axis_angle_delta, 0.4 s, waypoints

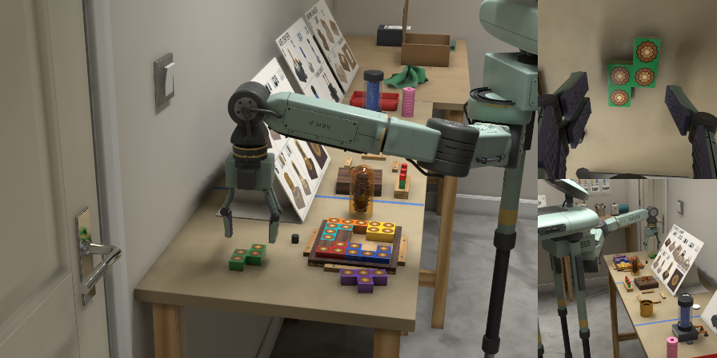R 797 187 65, -1 0 -100, 95 -32 -1, 73. Base. Camera 1008 1533 680, -17 -92 -35, -98 18 0

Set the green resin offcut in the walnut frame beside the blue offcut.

position: 0.6 0.0 -0.4; rotation: 0.13 -0.26 -0.96 2.0
